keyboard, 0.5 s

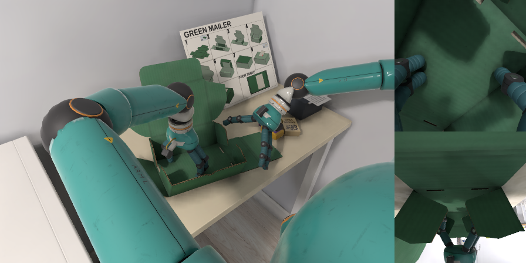R 136 577 636, -65 69 -32, 44 0 -90, 126, tips 0 -102 125, 12 103 128, -12 103 129. L -26 597 573, 5 100 5, -85 2 52, 84, tips 0 51 145, 12 -50 146, -12 -50 146. Base. Camera 617, 1 64 77, 100 -2 0

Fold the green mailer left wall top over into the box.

R> a24 f18 s10 k2 j3 x1 L> f1 z3
